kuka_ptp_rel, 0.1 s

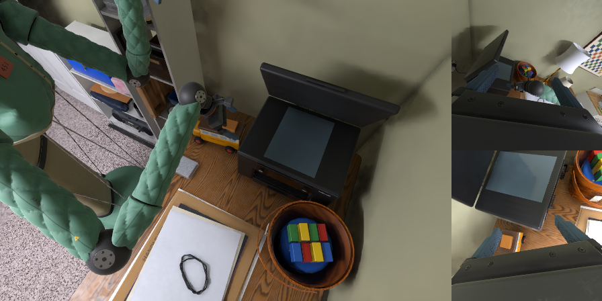R joints 41 48 -42 115 -148 87 61, 818 -319 419, 60 -12 -79, -26 -96 -6, 110. L joints 46 -11 -14 123 -143 98 11, 715 -96 781, 54 -78 -32, -74 -62 25, 110. Torso joints 945. Camera 668 -797 1121, 11 47 -88, 96 -29 -4

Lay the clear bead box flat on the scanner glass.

R: PTP_REL {A1 -1.58, A2 -0.13, A3 -0.45, A4 1.59, A5 -1.32, A6 1.28, A7 2.51}
